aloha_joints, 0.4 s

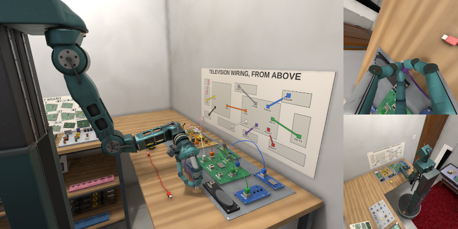R joints -1 10 90 -77 -89 -99, 469 -177 858, 6 -61 -79, -5 79 -61, 7, tips 0 -5 151, 13 8 152, -13 7 151. Torso joints 679. Base. Camera 237 -706 1294, 27 92 -28, 96 -29 -5
[-0.011, 0.182, 1.574, -1.336, -1.546, -1.735, 0.05, 0.000, -0.005, 0.151, 0.013, 0.008, 0.152, -0.013, 0.007, 0.151, 0.679, 0.000, 0.000, 0.000]

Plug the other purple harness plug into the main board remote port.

[0.181, 0.275, 1.860, -0.761, -1.721, -2.106, 0.13, 0.000, -0.005, 0.151, -0.022, -0.011, 0.123, 0.022, -0.011, 0.122, 0.679, 0.000, 0.000, 0.000]
